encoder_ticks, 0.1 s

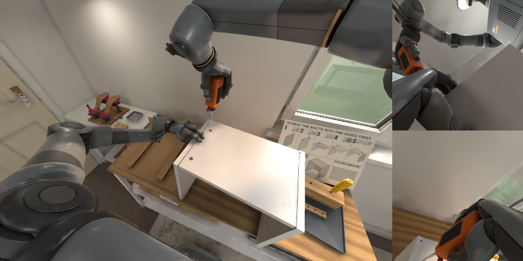R joints 124 20 -92 65 -91 90 -89, 547 134 1279, 4 -4 -100, 91 -42 5, 36, tips 12 18 122, 25 69 125, 6 72 126, -14 61 121. L joints 42 66 -77 77 7 86 50, 479 174 1078, -12 -88 -46, 10 45 -89, 67, tips 17 -6 123, 27 -89 125, 6 -89 125, -13 -40 67. Torso joints 769. Base. Head 22 45. Camera 120 30 1532, 66 26 -71, 37 -93 0
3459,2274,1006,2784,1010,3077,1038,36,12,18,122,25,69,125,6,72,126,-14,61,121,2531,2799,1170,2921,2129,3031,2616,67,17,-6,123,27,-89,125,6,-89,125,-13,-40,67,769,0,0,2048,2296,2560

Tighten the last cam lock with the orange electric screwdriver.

3456,2269,1005,2769,1009,3075,1029,20,18,51,113,24,47,117,6,57,121,-13,61,121,2525,2770,1159,2889,2131,3041,2613,52,23,-39,119,24,-54,119,6,-56,115,-13,-40,67,768,0,0,2048,2295,2561
